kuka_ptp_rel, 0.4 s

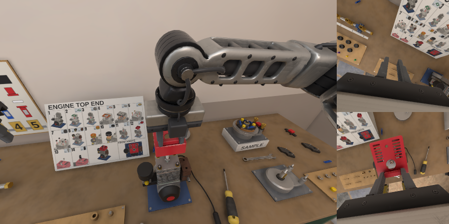R joints 105 28 -84 120 -84 95 91, 358 -56 301, 21 0 -98, 3 -100 0, 43. L joints 100 76 -78 116 -94 100 -126, 411 361 316, 27 11 -96, 27 -96 -3, 24. Torso joints 450. Base. Camera 128 -13 542, 82 -13 -55, -16 -99 0

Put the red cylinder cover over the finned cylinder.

R: PTP_REL {A1 -0.79, A2 -0.72, A3 -0.72, A4 0.37, A5 -1.18, A6 -0.77, A7 0.76}
R: GRIP(33.2)
L: PTP_REL {A1 -0.02, A2 0.05, A3 -0.01, A4 -0.02, A5 -0.01, A6 -0.05, A7 -0.06}
